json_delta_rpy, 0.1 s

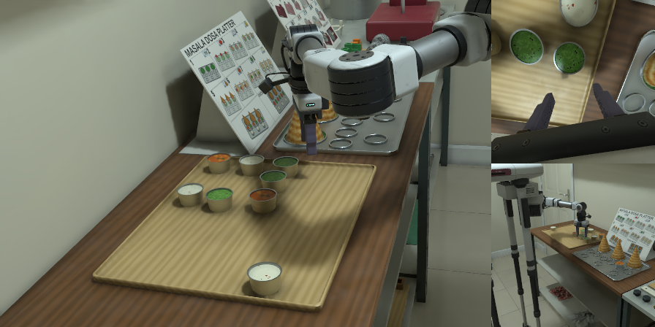R 610 -18 79, 1 0 -100, 38 -92 1, 66. Base. Camera 267 1252 631, 33 -85 -41, -94 -32 -10

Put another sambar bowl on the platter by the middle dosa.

{"arm": {"position": {"x": 6.0, "y": 22.4, "z": 0.2}}}
